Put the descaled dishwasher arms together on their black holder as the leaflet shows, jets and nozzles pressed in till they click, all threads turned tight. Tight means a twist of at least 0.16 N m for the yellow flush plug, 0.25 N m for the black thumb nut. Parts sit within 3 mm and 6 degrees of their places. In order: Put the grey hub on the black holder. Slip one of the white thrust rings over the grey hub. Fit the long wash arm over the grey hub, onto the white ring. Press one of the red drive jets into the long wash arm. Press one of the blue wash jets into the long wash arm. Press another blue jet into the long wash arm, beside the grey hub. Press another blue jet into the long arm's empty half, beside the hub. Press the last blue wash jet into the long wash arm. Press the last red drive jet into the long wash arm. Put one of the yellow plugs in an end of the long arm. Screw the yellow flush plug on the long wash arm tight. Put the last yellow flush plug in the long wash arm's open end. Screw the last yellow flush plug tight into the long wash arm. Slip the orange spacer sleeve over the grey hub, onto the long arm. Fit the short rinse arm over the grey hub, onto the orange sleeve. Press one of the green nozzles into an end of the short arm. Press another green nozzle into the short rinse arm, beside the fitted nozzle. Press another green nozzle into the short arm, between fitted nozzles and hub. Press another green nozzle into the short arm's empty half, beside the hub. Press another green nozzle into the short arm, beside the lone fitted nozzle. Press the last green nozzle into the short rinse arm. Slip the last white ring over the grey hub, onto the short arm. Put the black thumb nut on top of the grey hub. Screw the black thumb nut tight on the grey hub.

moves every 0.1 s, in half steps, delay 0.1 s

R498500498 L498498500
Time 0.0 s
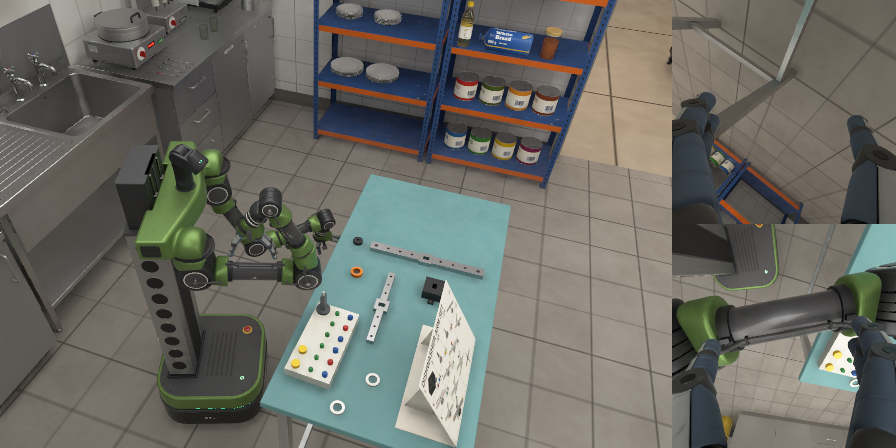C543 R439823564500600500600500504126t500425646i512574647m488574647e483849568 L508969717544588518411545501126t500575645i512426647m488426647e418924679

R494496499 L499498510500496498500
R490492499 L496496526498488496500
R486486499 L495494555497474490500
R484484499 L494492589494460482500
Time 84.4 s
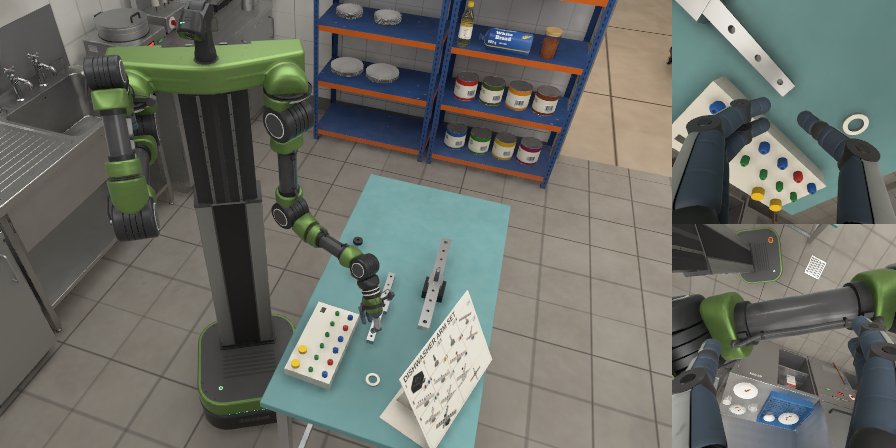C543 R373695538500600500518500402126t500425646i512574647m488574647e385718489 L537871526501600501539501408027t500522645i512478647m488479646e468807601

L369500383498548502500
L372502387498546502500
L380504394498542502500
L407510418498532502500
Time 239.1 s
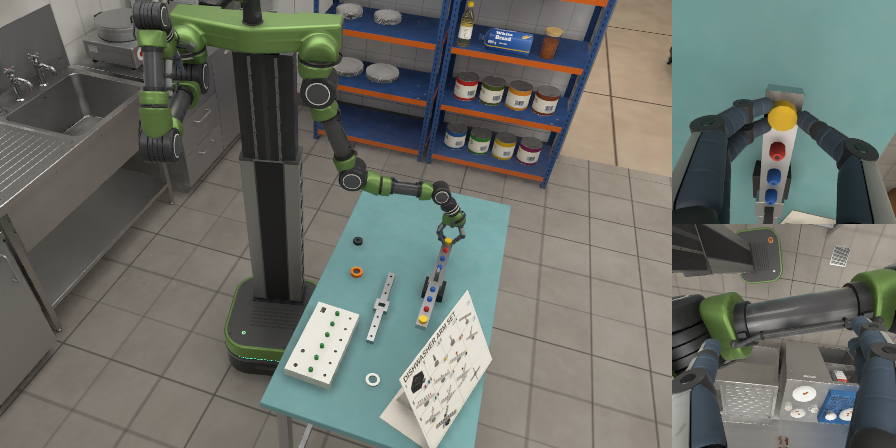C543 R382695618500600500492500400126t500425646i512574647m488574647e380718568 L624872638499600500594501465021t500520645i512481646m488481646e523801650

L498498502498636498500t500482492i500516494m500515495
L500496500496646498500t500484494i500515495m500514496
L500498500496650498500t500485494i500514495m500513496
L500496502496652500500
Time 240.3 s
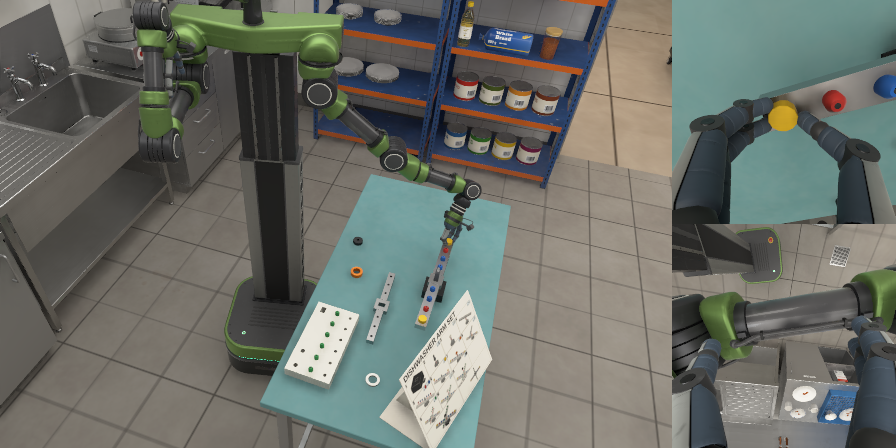C543 R382695618500600501492500400126t500425646i512574647m488574647e380718568 L624873638500600500431500428024t500522645i512481647m488481646e559778652

L496498502500410500500
L496498502500374500500i500497500m500497500
L496498502500358500500t500501500i500498500
L498496502498352498500i500498500
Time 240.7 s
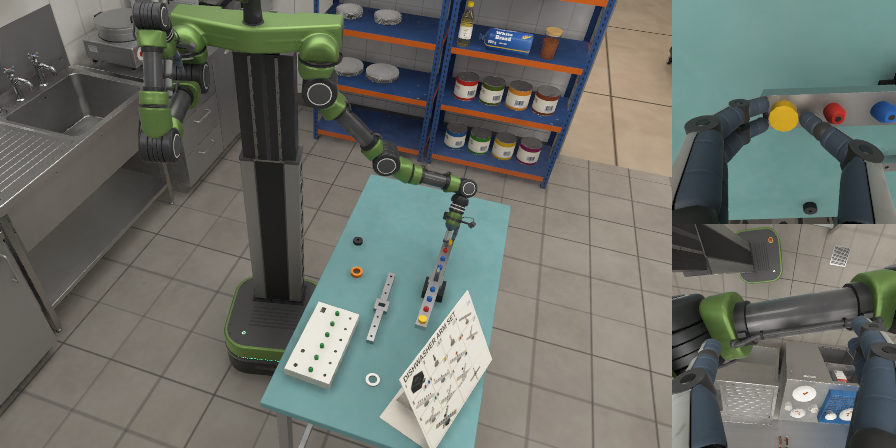C543 R382695618500600501492501400126t500425646i512574647m488574647e379718568 L624873638500600501461501408030t500524645i512477647m488477646e550786653

L498496500498352498500
L498496500498352498500t500501500m500499500
L498498500498352498500
L500498500500358496500
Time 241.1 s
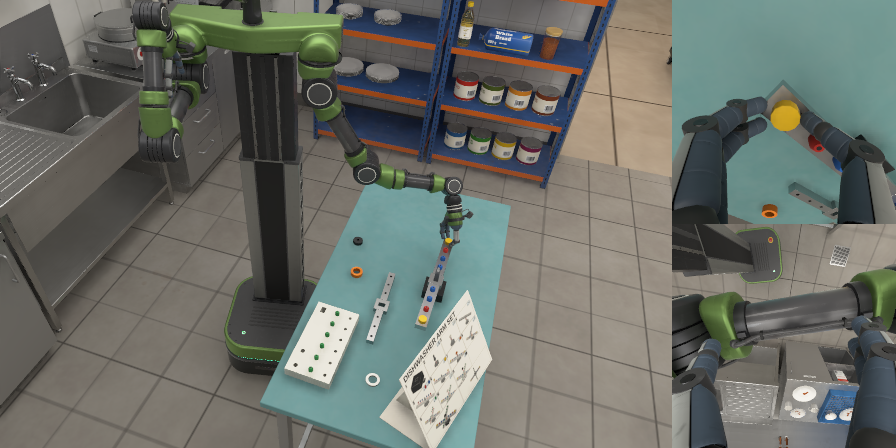C543 R382695618500600500492500400126t500425646i512574647m488574647e380718568 L624873638499600501541501409033t500525645i512475647m488475646e533797653

L500498500500366496500t500501501i500501500
L502496500499396494500t500496501i500505500m500504501
L502496500500434496500m500504500
Lt500495500i500505500m500505500
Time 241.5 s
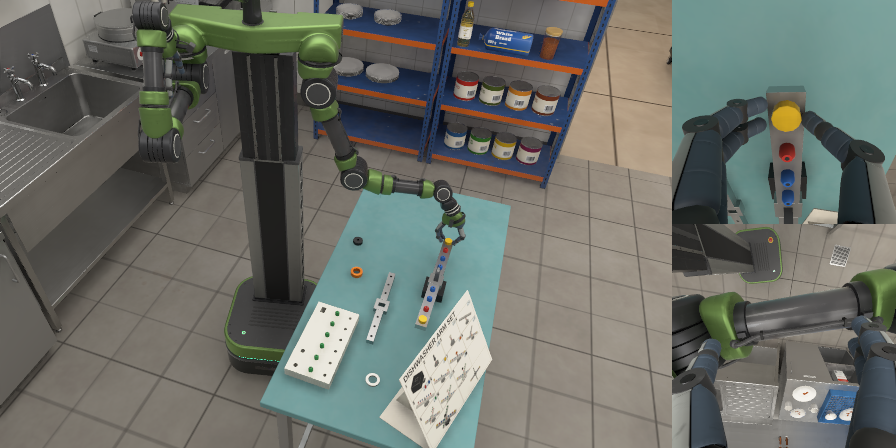C543 R382695618500600501492501400126t500425646i512574647m488574647e380718568 L624873638499600500592501460032t500525646i512476647m488475647e523801651

L500498502t500496499m500503499
L498498502502520500500t500488495i500509497m500509497
L498498502502560500500t500482493i500514495m500514496
L498498502500592500500t500487495i500511496m500510497
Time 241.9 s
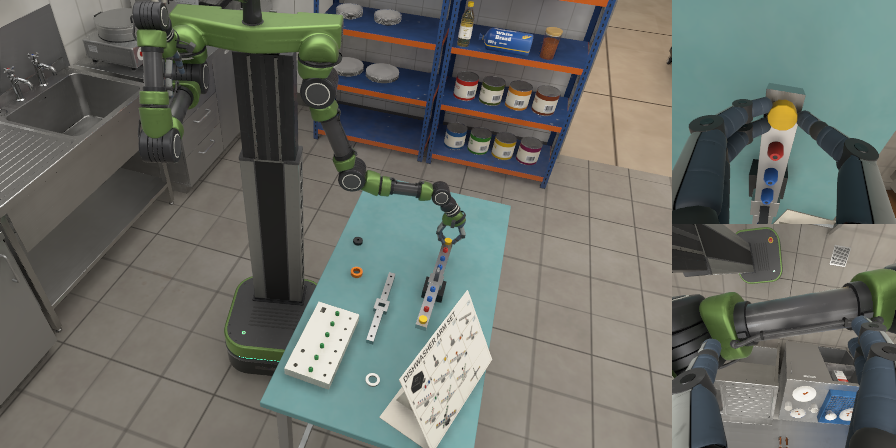C543 R382695618500600501492500400126t500425646i512574647m488574647e380718568 L624873638500600500596500471022t500520645i512480647m488481646e523802650

L500498502498612498500
L500496502498596498500t500494499i500505499m500504499
Lt500501500i500499500m500499500
L500496502498528498500t500502500i500498500m500498500
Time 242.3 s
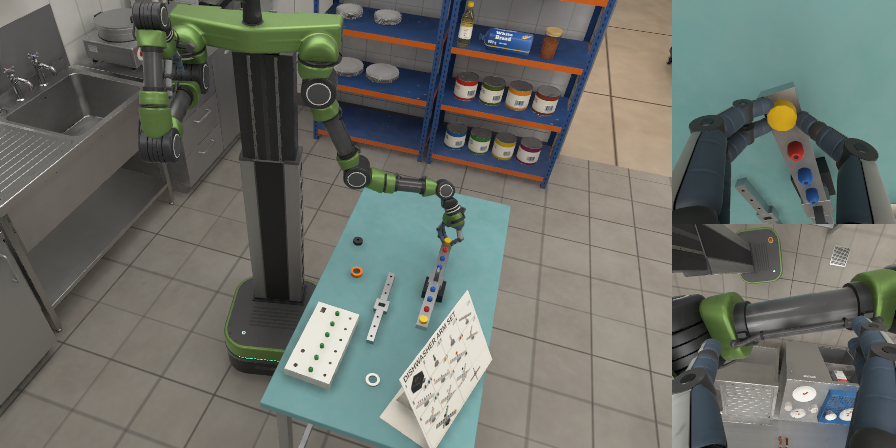C543 R382695618500600501492501400126t500425646i512574647m488574647e380718568 L624873638499600501569501427021t500519645i512481646m488482646e527800652

Lt500502500i500497500m500497500
Lt500503500i500497500m500497500
hold
Li500498500m500498500
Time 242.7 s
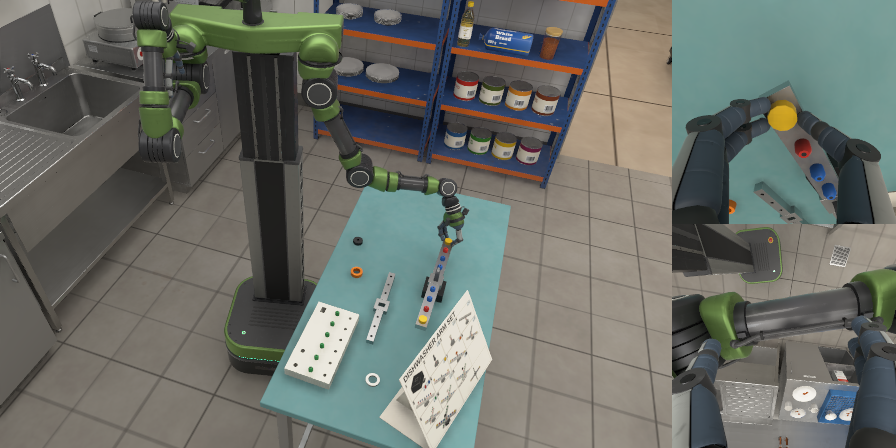C543 R382695618500600501492500400126t500425646i512574647m488574647e380718568 L624873638500600500559500419028t500523645i512477647m488478646e529799653

Lt500502500i500498500m500498500
L498498502500492500500m500498500
L498498502500460500500t500502500
L498498502500426500500
L498498502500398500500
